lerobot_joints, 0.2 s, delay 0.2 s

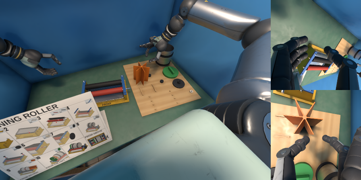R joints 112 68 -107 89 -68 28 114, 586 -372 1007, 23 46 -86, 97 -1 26, 30, tips 0 -24 145, 23 96 134, 0 23 147, -23 100 131. L joints 105 23 -118 45 -56 48 -125, 758 187 1010, 17 -51 -85, 27 -80 53, 38, tips 0 29 145, 23 -27 147, 0 -27 147, -23 -27 146. Torso joints 697. Base. Head -27 54. Camera 121 -34 1414, 53 -27 -81, -45 -89 0
{"right_j1.pos": 111.6, "right_j2.pos": 68.0, "right_j3.pos": -107.4, "right_j4.pos": 89.1, "right_j5.pos": -67.9, "right_j6.pos": 27.9, "right_j7.pos": 114.2, "right_grip.pos": 24, "right_thumb_x.pos": 0.0, "right_thumb_y.pos": -24.4, "right_thumb_z.pos": 144.5, "right_index_x.pos": 23.0, "right_index_y.pos": 96.4, "right_index_z.pos": 134.5, "right_middle_x.pos": 0.0, "right_middle_y.pos": 23.3, "right_middle_z.pos": 146.8, "right_ring_x.pos": -23.0, "right_ring_y.pos": 100.0, "right_ring_z.pos": 131.5, "left_j1.pos": 104.9, "left_j2.pos": 23.3, "left_j3.pos": -117.5, "left_j4.pos": 44.9, "left_j5.pos": -55.6, "left_j6.pos": 47.6, "left_j7.pos": -124.6, "left_grip.pos": 30, "left_thumb_x.pos": 0.0, "left_thumb_y.pos": 28.9, "left_thumb_z.pos": 144.7, "left_index_x.pos": 23.0, "left_index_y.pos": -27.2, "left_index_z.pos": 146.8, "left_middle_x.pos": 0.0, "left_middle_y.pos": -27.2, "left_middle_z.pos": 146.5, "left_ring_x.pos": -23.0, "left_ring_y.pos": -26.9, "left_ring_z.pos": 146.3, "t1.pos": 696.6, "forward.pos": 0.0, "left.pos": 0.0, "turn_left.pos": 0.0, "pan.pos": -26.7, "tilt.pos": 53.7}

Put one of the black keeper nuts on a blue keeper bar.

{"right_j1.pos": 97.4, "right_j2.pos": 71.7, "right_j3.pos": -106.4, "right_j4.pos": 84.9, "right_j5.pos": -57.0, "right_j6.pos": 29.7, "right_j7.pos": 125.5, "right_grip.pos": 24, "right_thumb_x.pos": 0.0, "right_thumb_y.pos": -24.1, "right_thumb_z.pos": 144.5, "right_index_x.pos": 23.0, "right_index_y.pos": 100.1, "right_index_z.pos": 130.9, "right_middle_x.pos": 0.0, "right_middle_y.pos": 23.7, "right_middle_z.pos": 146.7, "right_ring_x.pos": -23.0, "right_ring_y.pos": 103.7, "right_ring_z.pos": 127.9, "left_j1.pos": 104.9, "left_j2.pos": 23.3, "left_j3.pos": -117.6, "left_j4.pos": 44.8, "left_j5.pos": -55.6, "left_j6.pos": 47.6, "left_j7.pos": -124.6, "left_grip.pos": 31, "left_thumb_x.pos": 0.0, "left_thumb_y.pos": 29.4, "left_thumb_z.pos": 144.3, "left_index_x.pos": 23.0, "left_index_y.pos": -27.1, "left_index_z.pos": 146.8, "left_middle_x.pos": 0.0, "left_middle_y.pos": -27.3, "left_middle_z.pos": 146.4, "left_ring_x.pos": -23.0, "left_ring_y.pos": -26.9, "left_ring_z.pos": 146.1, "t1.pos": 696.7, "forward.pos": 0.0, "left.pos": -0.1, "turn_left.pos": 0.0, "pan.pos": -26.7, "tilt.pos": 53.7}
